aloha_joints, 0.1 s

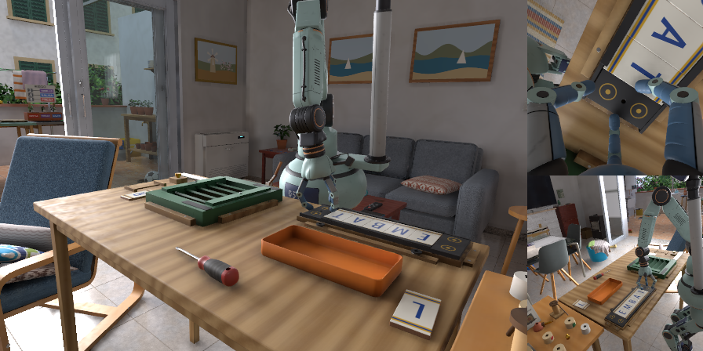R joints -26 21 138 29 21 -2, 218 192 36, -19 18 -97, 98 2 -19, 65, tips 0 -40 141, 35 20 142, -37 20 142. Torso joints 253. Base. Camera 1058 636 319, -76 -61 -21, -63 78 3
[-0.460, 0.362, 2.403, 0.503, 0.373, -0.030, 0.46, 0.000, -0.040, 0.141, 0.035, 0.020, 0.142, -0.037, 0.020, 0.142, 0.253, 0.000, 0.000, 0.000]

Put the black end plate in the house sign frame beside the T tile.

[-0.458, 0.333, 2.410, 0.456, 0.391, 0.016, 0.43, 0.000, -0.039, 0.141, 0.034, 0.020, 0.141, -0.033, 0.020, 0.141, 0.253, 0.000, 0.000, 0.000]
